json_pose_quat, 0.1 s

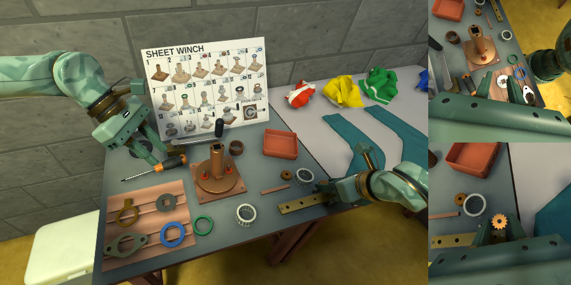R 528 -279 798, 51 26 -82, 45 -89 0, 39. L 466 166 953, -10 -57 -82, -99 17 0, 32. Base. Head 6 46. Camera 180 8 1295, 70 7 -72, 10 -100 0
{"right": {"position": [0.528, -0.279, 0.798], "rotation": [0.071, -0.928, -0.221, -0.293], "gripper": 0.039}, "left": {"position": [0.466, 0.166, 0.953], "rotation": [0.231, 0.613, -0.730, 0.195], "gripper": 0.032}, "base": [0.000, 0.000, 0.000], "head": [0.100, 0.797]}

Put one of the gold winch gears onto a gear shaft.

{"right": {"position": [0.527, -0.279, 0.798], "gripper": 0.022}, "head": [0.102, 0.797]}
